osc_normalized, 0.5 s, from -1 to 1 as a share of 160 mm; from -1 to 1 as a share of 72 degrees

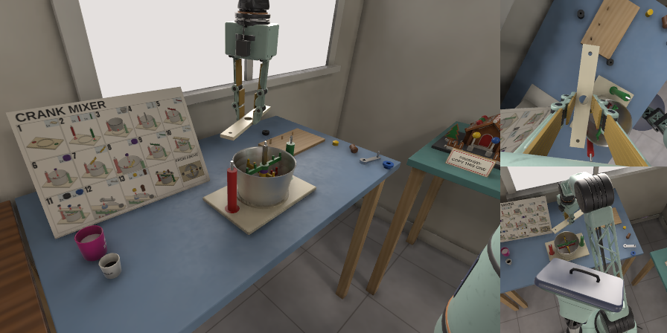R 704 279 208, 3 0 -100, -76 -66 -2, 39. Base. Camera -10 607 488, 78 -37 -51, -41 -91 3

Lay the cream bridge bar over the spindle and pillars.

[-0.688, 0.057, 0.093, 0.002, 0.001, -0.257, 0.68, 0.000, 0.000, 0.000]
